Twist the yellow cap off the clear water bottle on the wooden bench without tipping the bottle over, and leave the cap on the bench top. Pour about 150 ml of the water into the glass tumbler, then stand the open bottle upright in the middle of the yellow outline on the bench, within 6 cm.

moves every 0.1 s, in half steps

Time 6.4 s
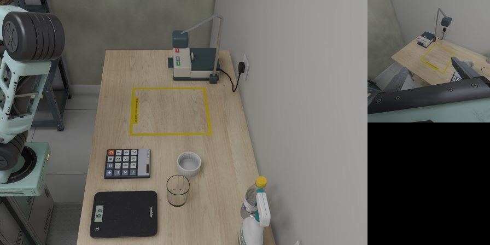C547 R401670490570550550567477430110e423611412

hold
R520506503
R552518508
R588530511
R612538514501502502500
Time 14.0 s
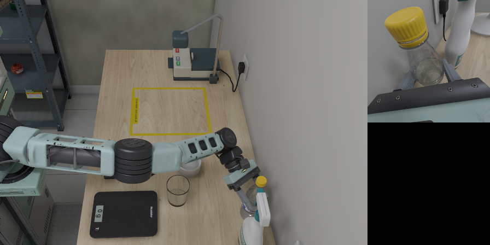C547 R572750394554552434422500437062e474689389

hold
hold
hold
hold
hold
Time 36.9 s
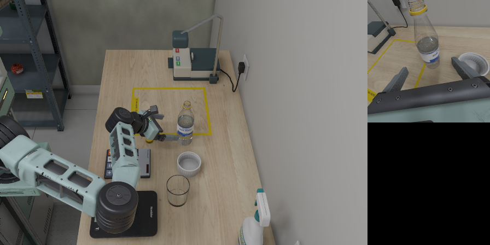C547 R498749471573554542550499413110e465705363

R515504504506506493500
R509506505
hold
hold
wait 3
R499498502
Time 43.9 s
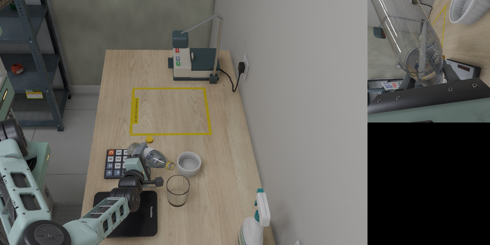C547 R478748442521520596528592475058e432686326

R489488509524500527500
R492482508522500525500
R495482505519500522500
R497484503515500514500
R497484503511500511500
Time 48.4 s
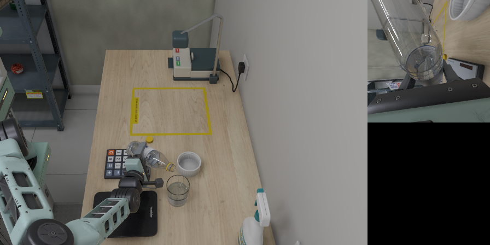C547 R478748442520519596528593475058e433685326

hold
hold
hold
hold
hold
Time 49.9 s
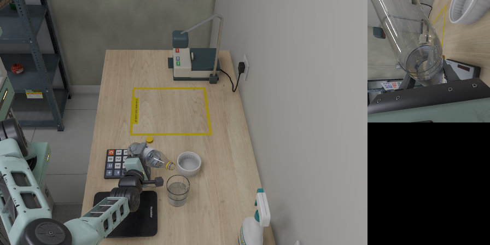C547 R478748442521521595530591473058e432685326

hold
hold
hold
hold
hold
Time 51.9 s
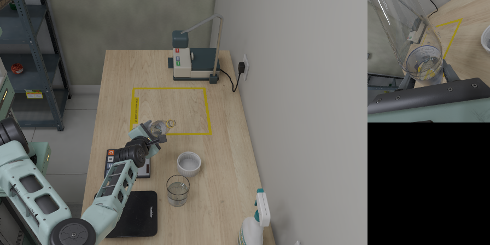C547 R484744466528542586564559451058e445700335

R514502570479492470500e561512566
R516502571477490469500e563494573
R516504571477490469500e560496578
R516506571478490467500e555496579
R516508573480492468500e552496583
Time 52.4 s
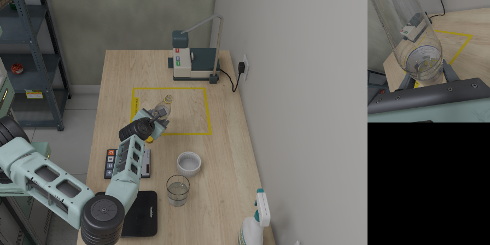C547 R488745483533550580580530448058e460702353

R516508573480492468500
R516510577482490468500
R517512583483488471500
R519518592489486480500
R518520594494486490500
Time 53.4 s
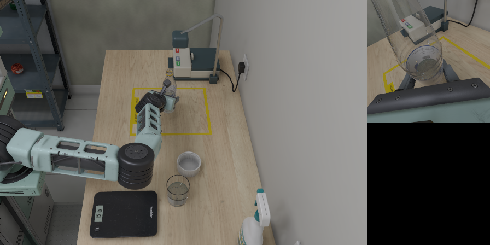C547 R497756522533552578592500461058e474702394

R502526523
R501520513
R498514506
R499506502
hold
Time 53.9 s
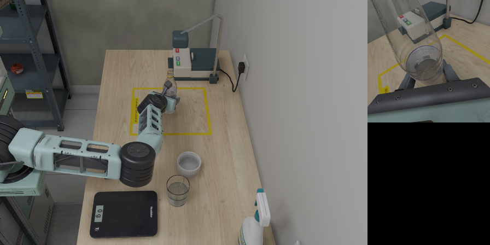C547 R497761526532552579592500462058e474706398

hold
R498500499500500500537
hold
hold
hold
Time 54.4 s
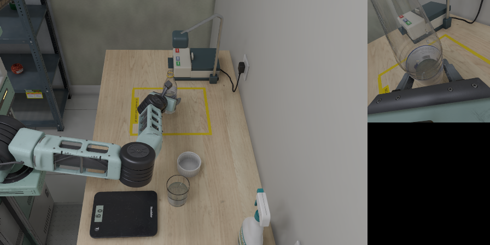C547 R497761525532552579593500462081e474706397

hold
hold
R496492493501500498515
R489484478
R481472462
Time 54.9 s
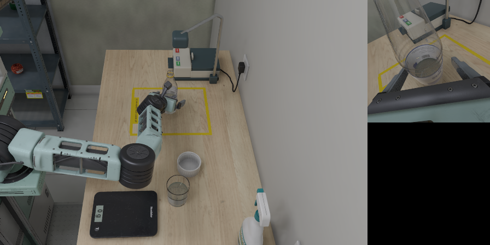C547 R497760524533552579592500462110e474706395

R475462448
R472456436
R469452430
R472454434
R475462446
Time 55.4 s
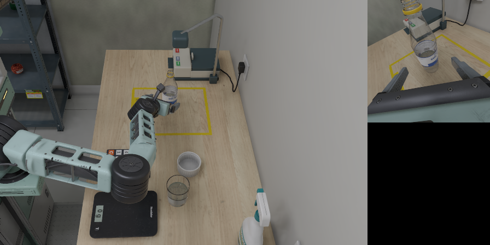C547 R491750508533552579592499462110e472697379

R482476466
R490488485
hold
hold
hold
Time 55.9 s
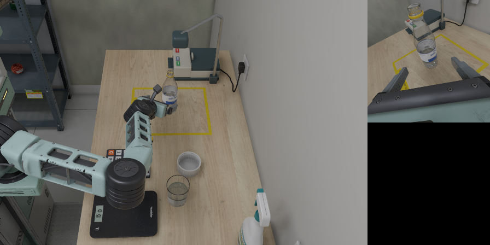C547 R489747503533552579592500462110e470694375

hold
hold
hold
hold
hold
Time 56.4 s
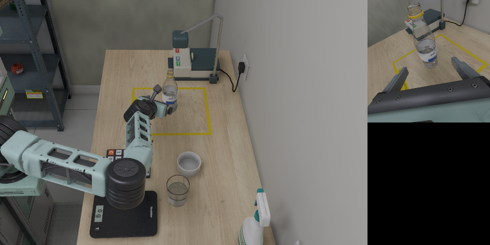C547 R489747503533552579592500462110e470694375

hold
hold
hold
hold
hold
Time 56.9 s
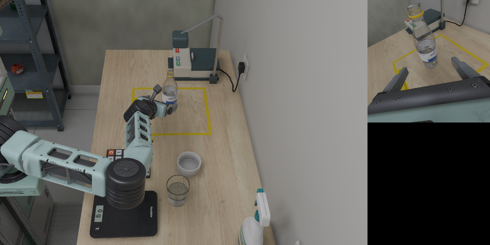C547 R489747504533552579592500462110e470694375

hold
hold
hold
hold
hold
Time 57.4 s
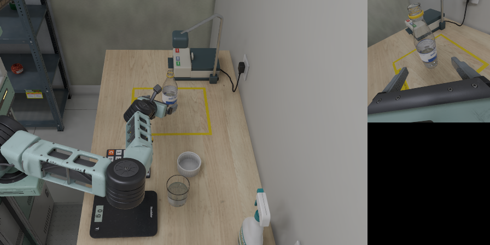C547 R489747504533552579592500462110e470694375

done
